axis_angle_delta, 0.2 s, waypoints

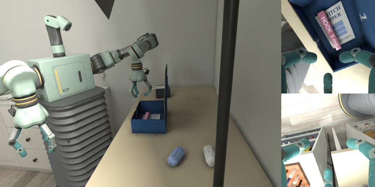R 402 -291 950, 0 0 -100, 20 98 0, 81, tips 0 -48 146, 42 24 146, -42 25 146. L 361 242 950, 0 0 -100, 82 57 0, 46, tips 0 31 132, 27 -16 132, -27 -16 132. Base. Camera 1000 -416 1273, -65 68 -32, 74 67 -9

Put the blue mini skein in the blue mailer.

right position: 0.0 0.0 0.0; gripper: 8.2; index: 0.0 0.0 0.0; middle: 0.0 0.0 0.0
left position: 0.0 0.0 0.0; gripper: 4.6; thumb: 0.0 0.0 0.0; index: 0.0 -0.1 0.0; middle: 0.0 -0.1 0.0
base: 0.1 -0.4 4.2
